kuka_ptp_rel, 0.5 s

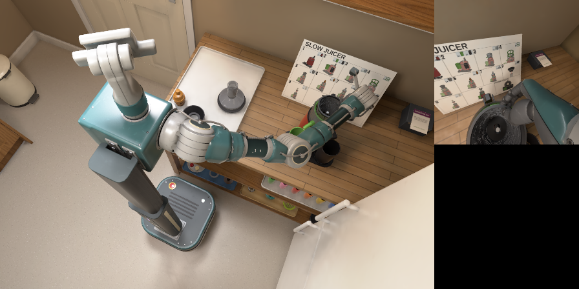R joints 43 51 -11 48 55 -71 26, 598 -555 1047, 5 46 -89, 70 -65 -30, 0, tips 15 41 124, 23 52 125, 6 53 125, -10 43 56, -22 42 51. Torso joints 876. Base. Camera -212 -374 2151, 35 17 -92, 43 -90 0

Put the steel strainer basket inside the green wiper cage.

PTP_REL {A1 0.03, A2 -0.01, A3 -0.01, A4 -0.05, A5 0.00, A6 0.01, A7 -0.03}
GRIP(13.8)
SET_thumb({thumb_x -2.3, thumb_y -23.6, thumb_z 5.6})
SET_index({index_x 1.1, index_y 17.6, index_z 3.5})
SET_middle({middle_x 0.9, middle_y 16.4, middle_z 3.5})
SET_ring({ring_x 0.3, ring_y -0.4, ring_z 1.3})
SET_little({little_x -0.4, little_y -1.0, little_z 1.1})
